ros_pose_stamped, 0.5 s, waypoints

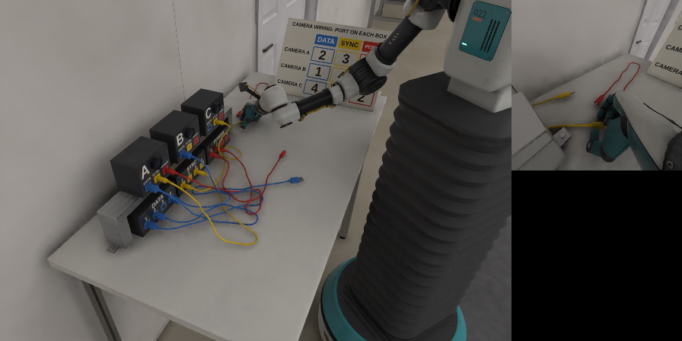R 379 -584 2, 45 -23 -86, -46 -89 0, 12, tips 17 28 107, 17 66 108, 6 43 75, -10 41 66, -22 39 60. Base. Camera 895 498 722, -37 -69 -62, -88 47 1
pose: {position: {x: 0.3794, y: -0.5843, z: 0.0016}, orientation: {x: 0.937, y: -0.227, z: 0.257, w: 0.063}}
gripper: {position: 0.0121}
thumb: {thumb_x: 0.0173, thumb_y: 0.0277, thumb_z: 0.1066}
index: {index_x: 0.0173, index_y: 0.0664, index_z: 0.1080}
middle: {middle_x: 0.0062, middle_y: 0.0432, middle_z: 0.0746}
ring: {ring_x: -0.0096, ring_y: 0.0406, ring_z: 0.0656}
little: {little_x: -0.0216, little_y: 0.0389, little_z: 0.0600}
base: {forward: 0.0000, left: 0.0000, turn_left: 0.000}

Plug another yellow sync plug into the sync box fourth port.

pose: {position: {x: 0.3781, y: -0.5835, z: -0.0038}, orientation: {x: 0.937, y: -0.227, z: 0.258, w: 0.062}}
thumb: {thumb_x: 0.0173, thumb_y: 0.0275, thumb_z: 0.1067}
index: {index_x: 0.0170, index_y: 0.0665, index_z: 0.1080}
middle: {middle_x: 0.0062, middle_y: 0.0433, middle_z: 0.0748}
little: {little_x: -0.0214, little_y: 0.0390, little_z: 0.0601}
